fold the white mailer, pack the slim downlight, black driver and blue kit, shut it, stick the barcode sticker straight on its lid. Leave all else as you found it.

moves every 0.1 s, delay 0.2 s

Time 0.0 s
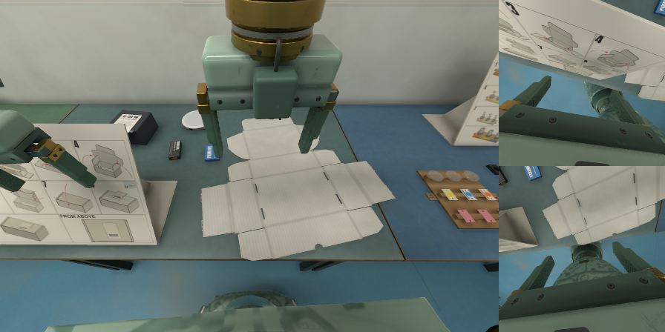C552 R507543296500600501600500507110e580484295 L419562293501600500600499506110e368518244

hold
B499498501
B496492503
R501499499 L501499499 B492483506
B487475509
B484468511
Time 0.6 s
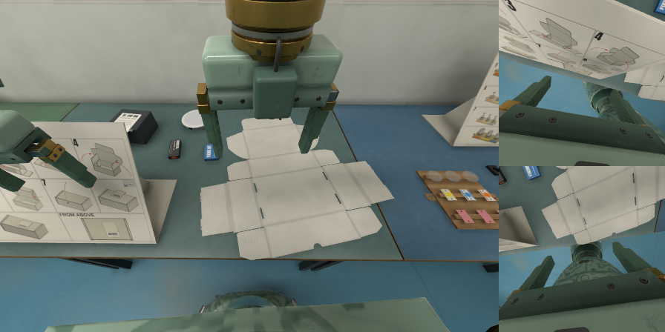C552 R507543296500600500600500507110e580484294 L419563293501600499600499506110e368518244

B481461514
B479456516
B478453517
B476451517
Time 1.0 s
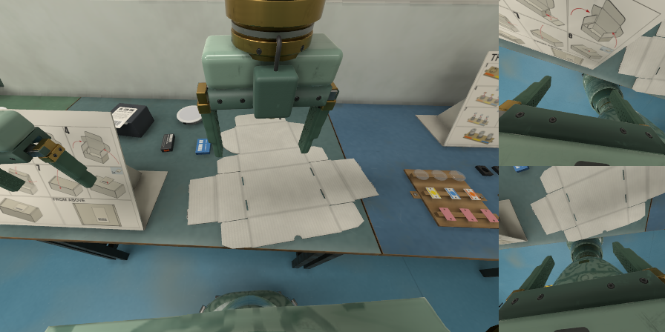C552 R507543296500600500600500507110e578484295 L419562293501600499600499506110e366518246

B476452517
R500500499 B478454517
B479456516
B481460514
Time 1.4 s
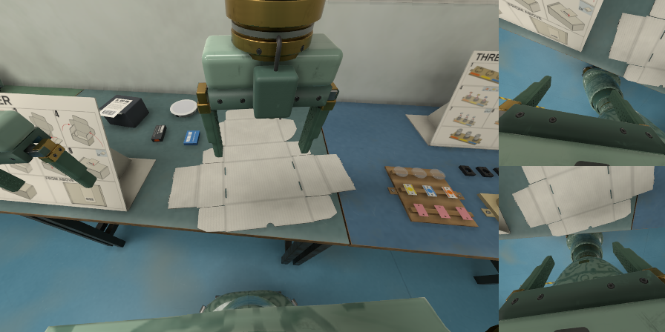C552 R507543296499600501600500507110e577484295 L419562293501600500600499506110e365518246

B484467511
B487474509
B491482507
B495491504
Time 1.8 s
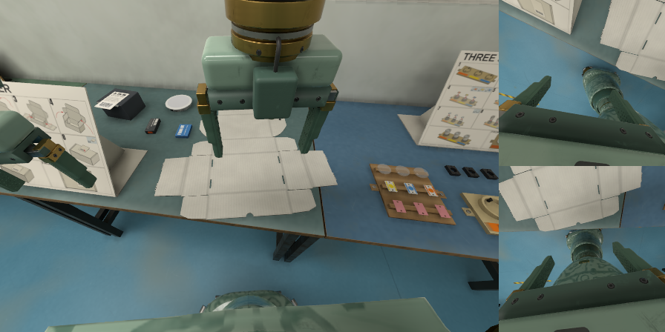C552 R507543296499600501600501507110e578484295 L419562293501600500600499506110e366518245

hold
hold
hold
hold
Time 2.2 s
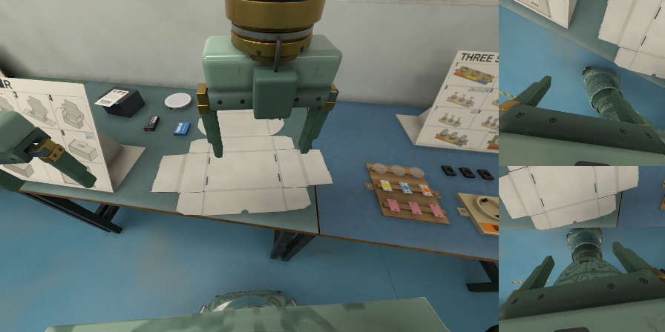C552 R507543296499600501600500507110e580484295 L419562293501600500600499506110e368518244

hold
hold
R500501502500499500493 L502500500500501500497
R499508511500496500500 L514504503500508500500
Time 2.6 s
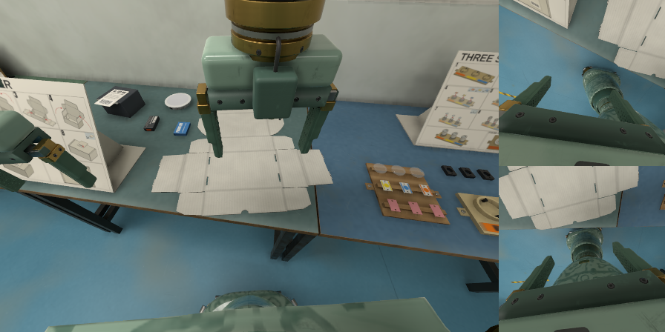C552 R507543296500600501600500507110e580484295 L419562293501600500600499506110e368518244

R498517522500493500494 L527509506500515501496
R498522529500491500500 L534512508501519501500
R498523531500490500493 L537513509501520500497
R498522530500490500500 L538513508501520500500
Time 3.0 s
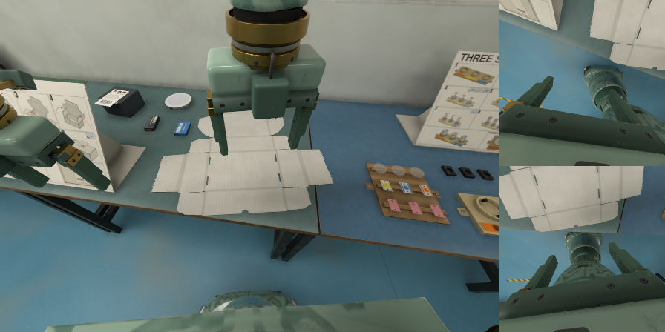C552 R506548303500600500599500514097e579488298 L427565294500600499600500492103e370515249

R498522530501491500500 L538512508501519500500
R498523530501491500500 L539512508501519499500
R498523530501491500500 L539513509501519499500
R497523530501491500500 L538513509501519500500
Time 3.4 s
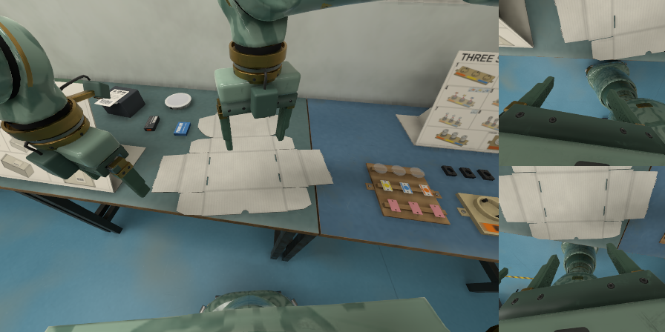C552 R505558316500600500596500528090e577498305 L443570298499600501593501464100e378510265

R497523530500490500500 L539512508501520500500
R498522531500490500500 L539512508501520500500
R498522531501491500500 L539512509501519500500
R497522530501491500500 L539512509501519500500
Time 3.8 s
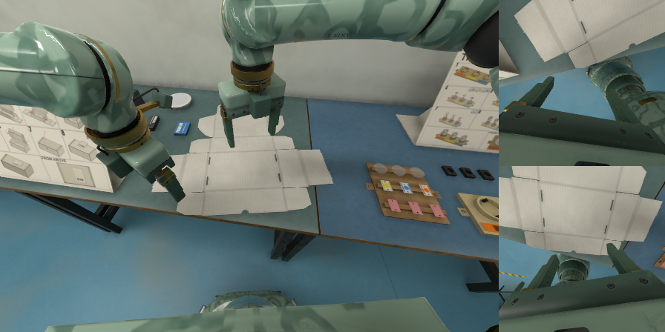C552 R503568329500600499591500541090e574509310 L459576302498600502579502439100e390509281

R497522530501490500500 L538513508501519499500
R497523530501490500500 L538513508501520499500
R497524529501491500500 L538513509501520500500
R498526526501491500500 L536517509501519500500
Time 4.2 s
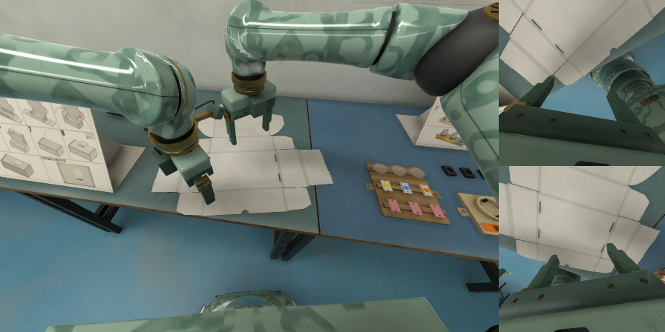C552 R502577342500600499584500554090e569519314 L475581306499600503559503419100e405512294

R498529522501490501500 L533522507501519500500
R498533516501490501500 L525529505501519500500
R499534511501491500500 L517533504501519500500
R499530506501491500500 L509530502501519499500
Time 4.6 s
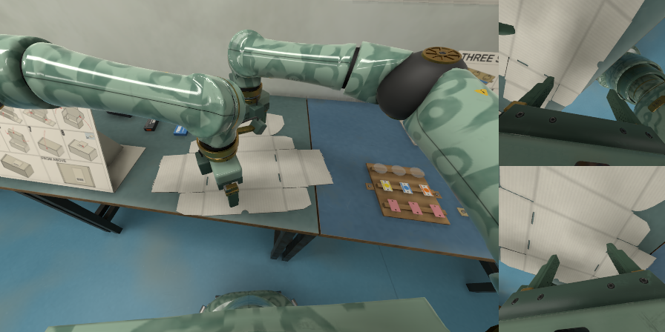C552 R501590353500600499576501565090e563530315 L489590310499600504533504406100e419519303

R499524501501491500500 L504524501501518499500
R500513499500494500500 L501513500501512500500
L500504500
hold
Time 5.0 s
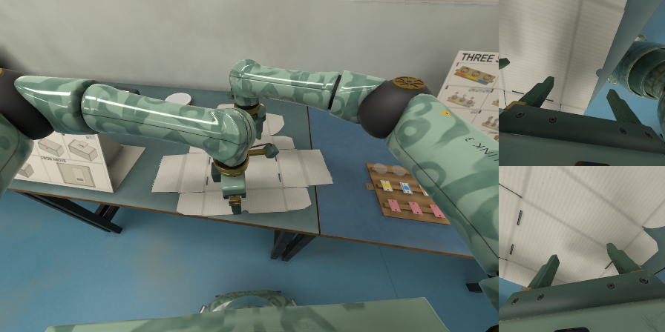C552 R500602355500600500567500574090e561539315 L493602311500600504508504400100e423531305

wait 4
L500499499
hold
hold
R499506499 L498507500
R498513500 L497514501
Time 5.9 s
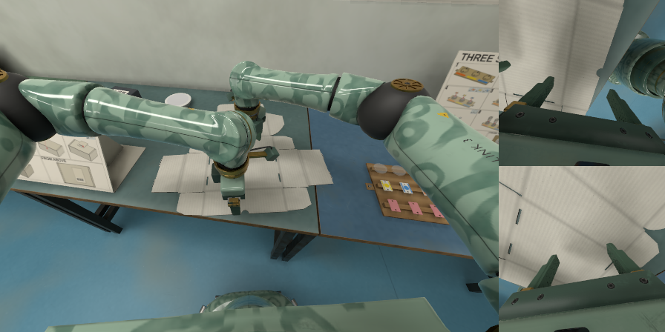C552 R501602355500600500566500575090e561540315 L493602311500600505506505400100e423532305

R498517500 L497517501
R499517500 L497517501
R499517499501500500500 L498517500
R500517499 L499516500
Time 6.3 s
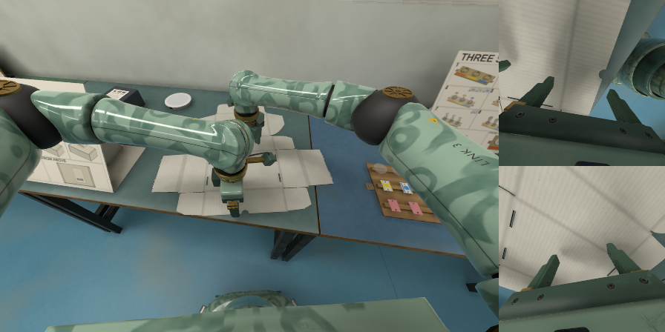C552 R500608355500600499566500575090e560543315 L492608311500600505506505400100e423536305

R500514499 L500514500
R500510500 L501511500
R500508500
hold
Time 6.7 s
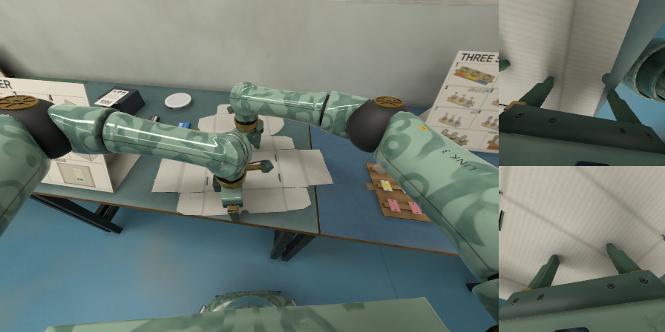C552 R500613356500600500566500575090e559547315 L491615312499600505506505400100e423541305

hold
R500509499 L499501505
R500510499 L499501509
L499500512
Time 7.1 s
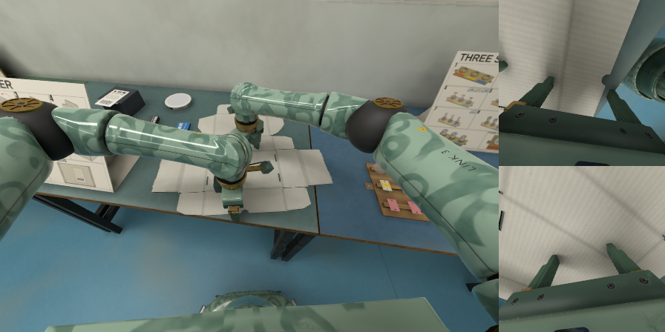C552 R500613356499600500566500575090e559547315 L491615312499600505506505400100e423542305

R500510498 L500500511
L500499507
L500497507
L499492507
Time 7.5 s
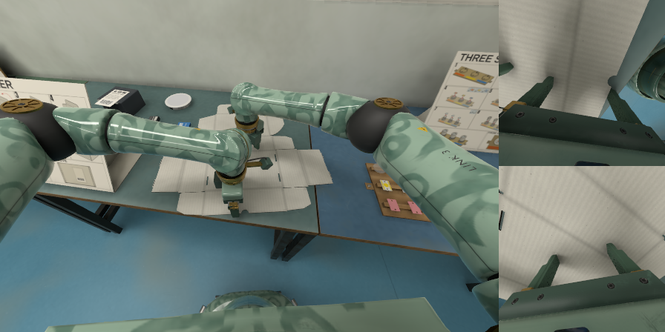C552 R500613356499600500566500575090e559548315 L491616315499600503506503400102e423543306

L499486508
L499480511
L499476514
L499476517
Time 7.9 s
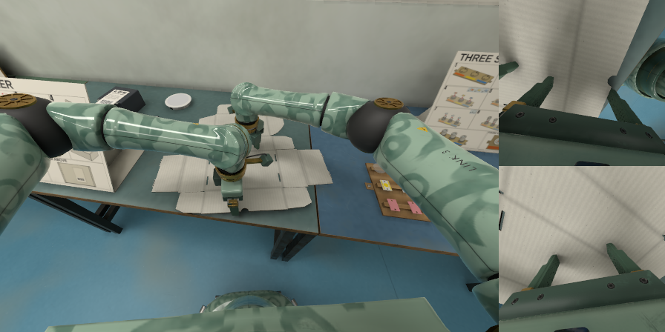C552 R500613356499600500566500575090e559548315 L491612315500600503506503400102e423541306

L499479516503499500493
L499487502505499500500
L500497488506499500494
L501501478505500500500
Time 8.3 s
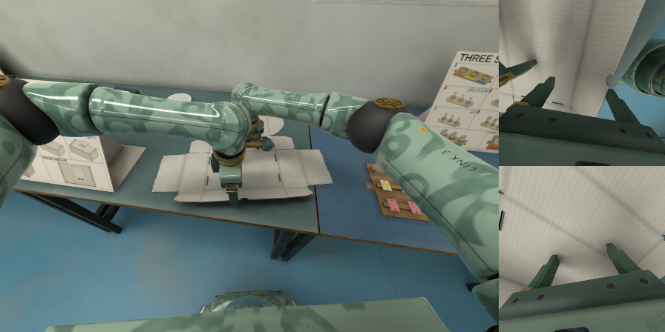C552 R500613356499600500566500575089e559548315 L491602319499600504506504400095e422534306

L500503480
L500517488502500500500
L500530496
L500529501
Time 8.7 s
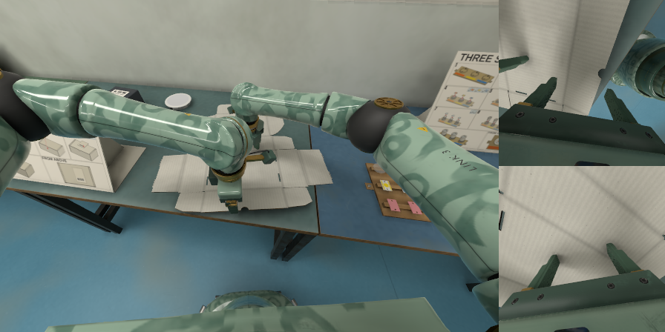C552 R500613356499600500566500575089e559548315 L491604311499599510506510401090e422532306

L500519504
L500509508
L500501511500500500490
L499494509503500500500
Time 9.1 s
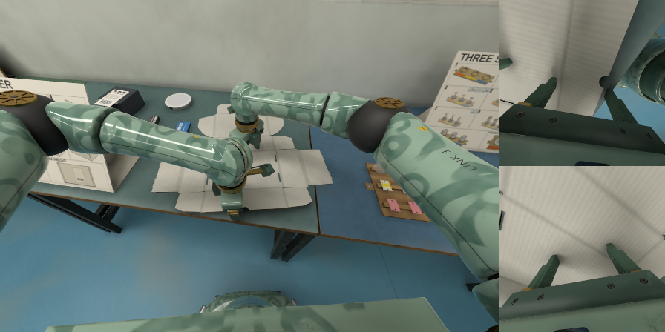C552 R500613356499600500566500575089e559547315 L491614311499599511506511401090e423540306

L499488504508500500484
L497484502511500500500
R500511498500500499500 L494482504511500501494
L491482505507500501500
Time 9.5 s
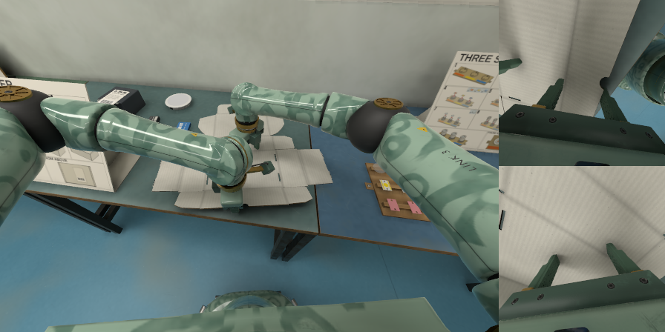C551 R500613356499600500566500575089e559548315 L491611313499598518506518402065e423538306

L489483509503500500496
L486485513
R500510499 L484488517501500501496
R500508499 L483492520
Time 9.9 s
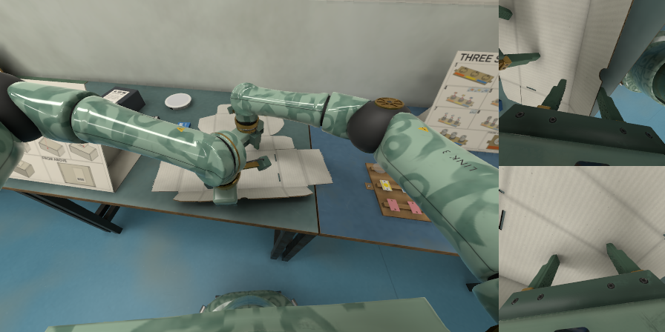C552 R499613356499600501566501575089e559548315 L488604315499597526506526404057e420532305

R500507500 L482495523500500500496e481504493
L480498526
L480502526501500500495
L484506527
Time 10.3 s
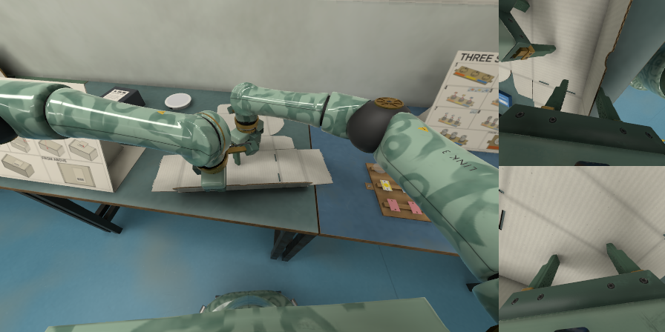C552 R499613356499600500566501575089e559547315 L481600322499597525506525403050e413531302

L488510527501500501494
L493513524
L496515520
L498514514
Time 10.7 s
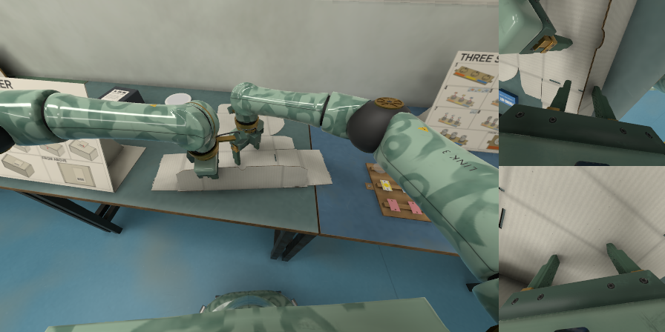C552 R499613356499600500566501575089e559547315 L475603332499597525506525403040e409534301

L499512509
L498511508
hold
hold
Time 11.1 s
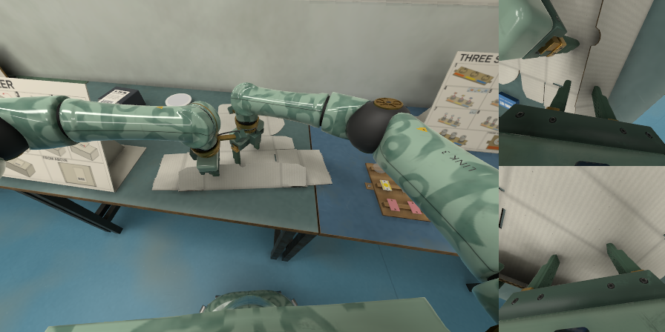C551 R500613356499600501567500575089e559548315 L475607336499597525506525403041e410538302

hold
hold
L499499499
L499491492502499500504
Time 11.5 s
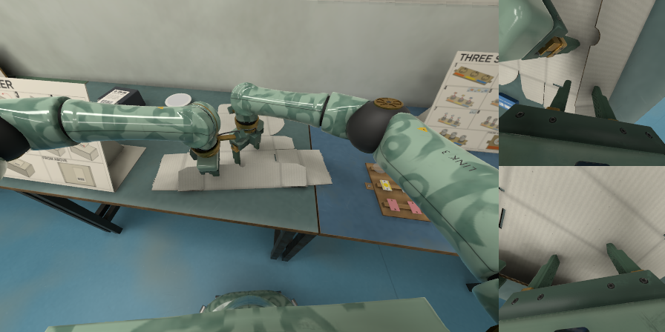C551 R499613356499600500567500575089e559548315 L475607337499597525506525403040e410538301

L499486483
L500485475501500500505
L501489471
L499492471499500501500
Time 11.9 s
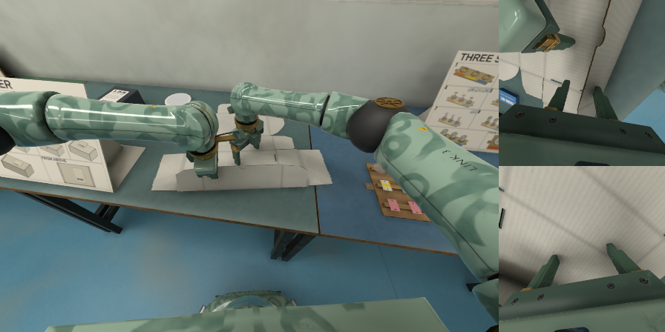C552 R499613356499600500566501575089e559547315 L475602331499597526506526404050e408535300

L491487478496500500500
L482480485493500500500
L473478482491500500500
L468483475490500500482
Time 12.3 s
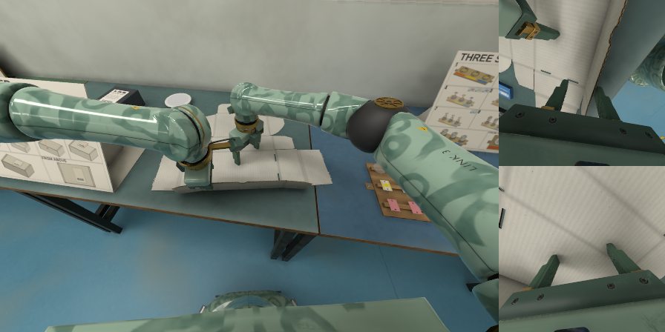C552 R499613356499600500567501575089e559547315 L473597320499597523506523403050e405530299

L470501469490500500500
L475520467491500500475
L486529479494500500500
L495528493
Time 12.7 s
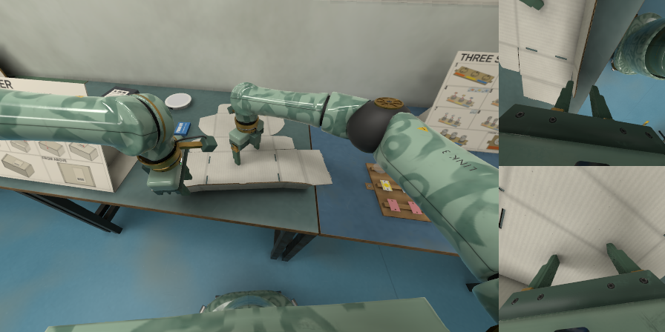C552 R500613356499600500566501575089e559547315 L461594309500599511506511401017e394526290

L499524501
L500518502
L500509501
L500503500
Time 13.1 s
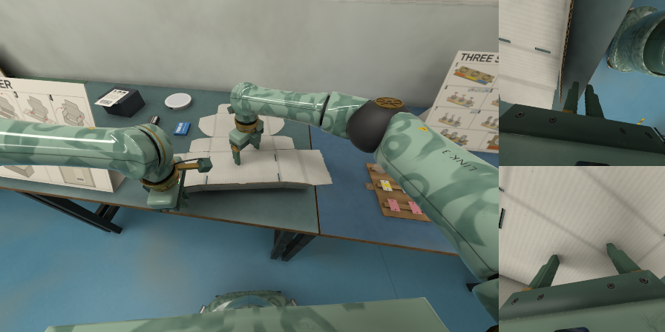C552 R499613356499600500566501575089e559547315 L459605305499600507506507400013e390533288

hold
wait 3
L500500502
L499501502
hold
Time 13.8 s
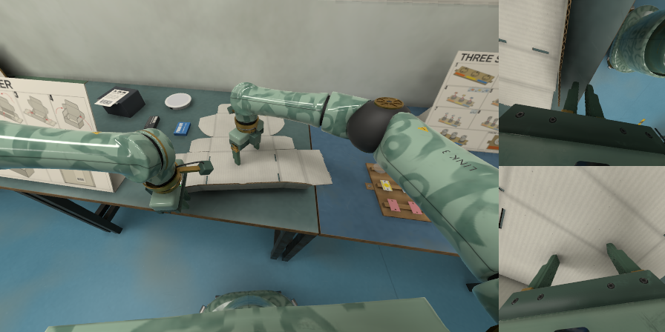C552 R499613356499600500566501575089e559547315 L459606305500600507506507400013e391535288

hold
L500500501
hold
L497498506500500500506
R501509500 L491496515500501500500
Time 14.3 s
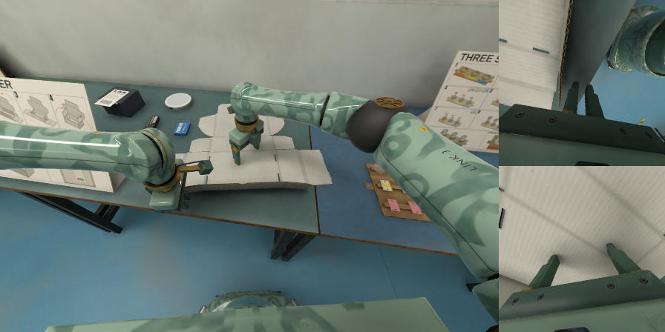C552 R499613356499600500566501575089e559547315 L458607306500600507506507400013e391535288

R501510500 L491494520502501500517
L496495520505501500500
L503496517507501500515
L510496516508500500500
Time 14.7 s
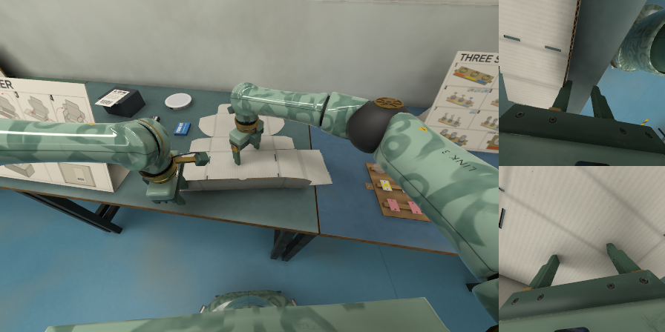C552 R500613356499600500566501575089e559548315 L456605312500600509505509401036e389535287

L517495515508500500506
L524496513508500500500
L527497509508500500491
L528498506508500500500
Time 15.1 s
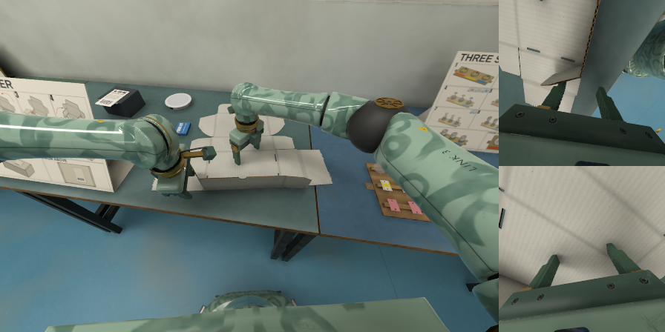C552 R500613356499600500566501575089e559548315 L461603318499598520505520402057e392534290

L527499503507500500474
L525501500504500500500
L520502497502501500484
L515503495
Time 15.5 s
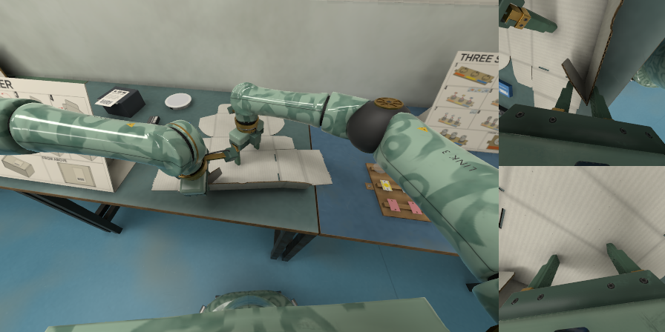C552 R499613356499600500566501575089e559548315 L472602320498595530505530405031e403533297

L510503495500500500485
L506502496
L505502497
R500510500
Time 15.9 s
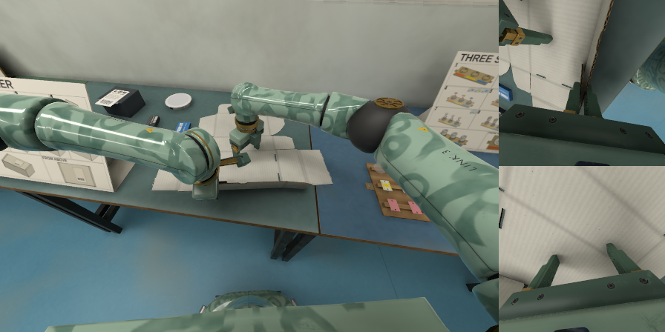C552 R500613356499600500567500575089e559548315 L478603318498595532505532405009e410533301

hold
hold
R505496499
R510482497501501499478
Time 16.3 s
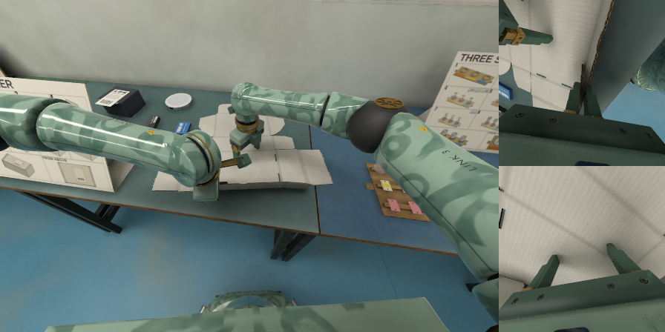C552 R500613356499600500566501575089e559548315 L478603318498594533506533406009e410533301

R514464496501507500500
R516455493501512500463
R520459484501515500500
R525469474501516501478
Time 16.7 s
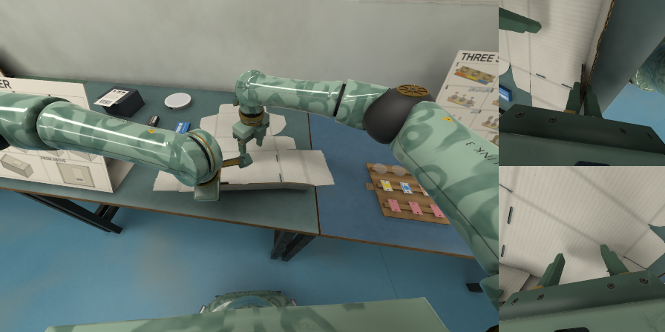C552 R504603354499600501571500570053e565542315 L479603317498595532505532405009e410533301

R527481465501516501500
R527489460500515500478
R528493457500515500500
R528494457500515500500
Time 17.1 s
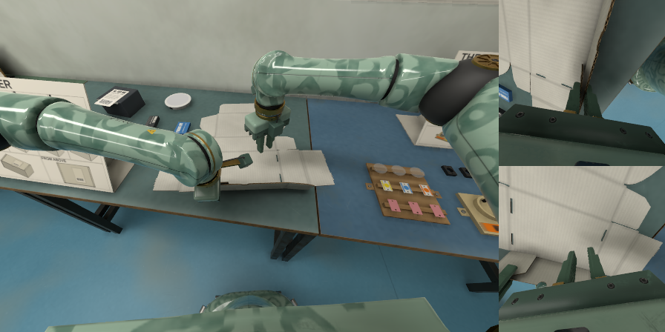C552 R514592342499600504585499552008e580532314 L479603317498595532505532405009e410533301

R528493456500516501500
R527494457500516501500
R527499457500516500500
R525506460500515500500
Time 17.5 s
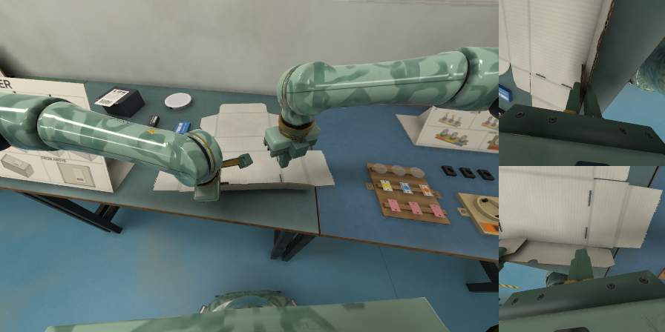C552 R526589324498600506595500532000e596525308 L479603317498595532505532405009e410533301

R518518473500515500500
R510527488500514500500
R504528496500509500500
R502522501
